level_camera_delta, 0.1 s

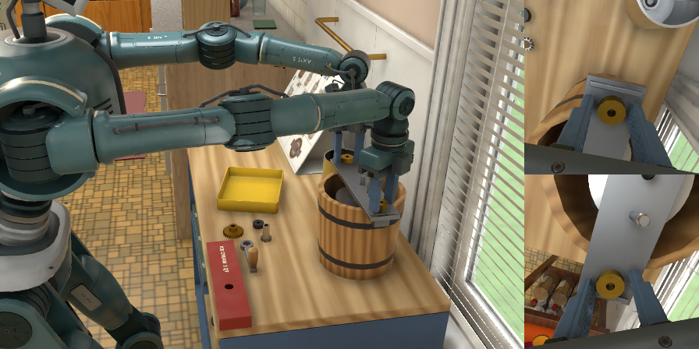R 239 578 999, 1 100 0, 74 -1 67, 37. L 198 579 1203, 0 100 0, 98 0 20, 37. Base. Camera 786, 0 46 89, 100 -1 0

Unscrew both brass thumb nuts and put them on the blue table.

R500500500501559501500 L500501500500559500500 B500500500
